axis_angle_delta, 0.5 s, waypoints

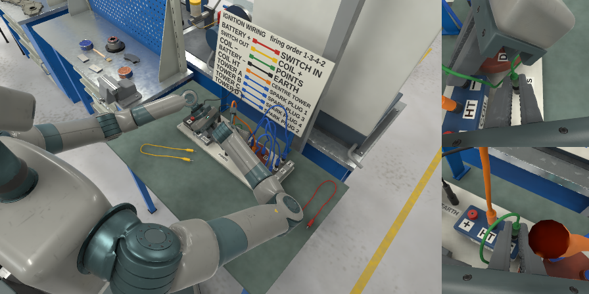R 751 -107 94, 69 6 -72, 8 -100 0, 12. L 666 -75 75, -6 -71 -70, -100 9 0, 12. Base. Camera 31 -410 1005, 53 30 -80, 49 -87 1

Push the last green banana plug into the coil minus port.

right position: 0.0 -0.1 -1.1; rotation: -0.17 0.98 -0.13 0.2; gripper: 0.0
left position: 0.0 -0.1 -1.1; rotation: 0.99 -0.16 0.07 0.1; gripper: 0.0
base: 0.0 0.0 0.0
